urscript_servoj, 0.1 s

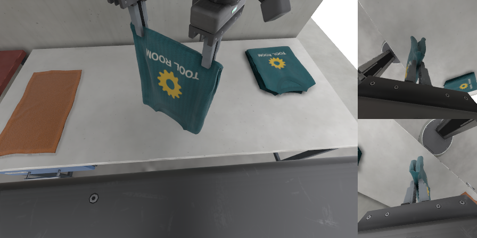R joints 137 16 -99 120 -69 42 -32, 383 -93 1213, 0 0 -100, -77 64 0, 8. L joints 135 4 -116 89 -69 45 43, 510 62 1214, 0 0 -100, 77 -64 0, 8. Torso joints 766. Base. Camera 115 -5 1443, 47 -4 -88, -7 -100 0
servoj([2.3991, 0.2851, -1.7314, 2.0930, -1.2076, 0.7244, -0.5665]) # right
rq_move(236) # right
servoj([2.3615, 0.0737, -2.0221, 1.5525, -1.2098, 0.7917, 0.7489]) # left
rq_move(236) # left
set_torso([0.766])
set_base([0.000, 0.000, 0.0000])

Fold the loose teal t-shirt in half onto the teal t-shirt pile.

servoj([2.4021, 0.3104, -1.7654, 2.0793, -1.2173, 0.7222, -0.7806]) # right
servoj([2.3556, 0.1129, -1.9649, 1.6238, -1.2396, 0.7608, 0.9455]) # left
rq_move(238) # left
set_base([0.000, 0.000, -0.0001])
